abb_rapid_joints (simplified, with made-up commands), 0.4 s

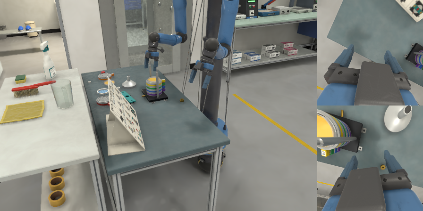R joints -1 -14 122 0 -95 2, 392 -211 146, 22 0 -98, -2 -100 -1, 81. L joints 17 9 109 11 -94 -22, 547 318 226, 43 -6 -90, -14 -99 0, 93. Torso joints 779. Base. Camera 1663 1077 822, -63 -61 -48, -68 73 -2
T_ROB_R: MoveAbsJ [-0.8,-13.7,121.6,0.0,-95.1,1.9], v10, fine, tool0;
T_ROB_R: g_MoveTo 81.2;
T_ROB_L: MoveAbsJ [17.3,8.6,109.5,10.8,-94.3,-22.1], v10, fine, tool0;
T_ROB_L: g_MoveTo 93.1;
Set_torso [778.8];
Set_base [0.0,0.0,0.0];

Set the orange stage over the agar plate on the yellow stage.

T_ROB_R: MoveAbsJ [18.5,-10.6,116.5,3.2,-93.1,-13.9], v300, fine, tool0;
T_ROB_R: g_MoveTo 76.7;
Set_base [0.0,0.1,0.0];
